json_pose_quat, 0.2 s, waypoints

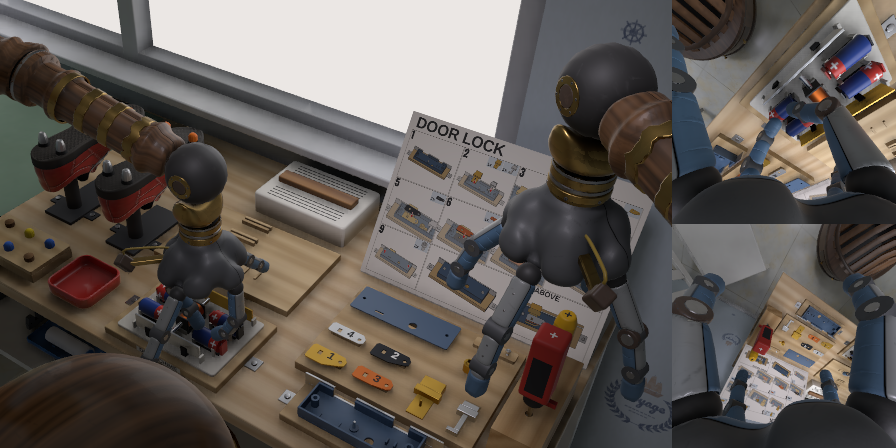R 592 -229 345, 0 0 -100, 0 100 0, 195, tips 0 -110 179, 109 0 179, 0 109 179, -109 0 179. L 499 245 65, 0 0 -100, -23 97 0, 17, tips 0 18 178, 146 0 158, 1 -18 178, -146 0 158. Base. Camera -8 -479 936, 58 54 -61, 70 -71 5
{"right": {"position": [0.592, -0.229, 0.345], "rotation": [0.000, 0.000, -1.000, 0.000], "gripper": 0.195, "thumb": [0.000, -0.110, 0.179], "index": [0.109, 0.000, 0.179], "middle": [0.000, 0.109, 0.179], "ring": [-0.109, 0.000, 0.179]}, "left": {"position": [0.499, 0.245, 0.065], "rotation": [0.000, -0.117, 0.993, 0.001], "gripper": 0.017, "thumb": [0.000, 0.018, 0.178], "index": [0.146, 0.000, 0.158], "middle": [0.001, -0.018, 0.178], "ring": [-0.146, 0.000, 0.158]}, "base": [0.000, 0.000, 0.000]}

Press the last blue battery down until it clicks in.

{"right": {"position": [0.593, -0.229, 0.345], "rotation": [0.001, 0.000, -1.000, 0.000]}, "left": {"position": [0.499, 0.246, 0.051], "rotation": [-0.002, -0.118, 0.993, 0.000], "gripper": 0.019, "thumb": [0.000, 0.019, 0.179], "index": [0.146, 0.000, 0.157], "middle": [0.000, -0.019, 0.179]}}
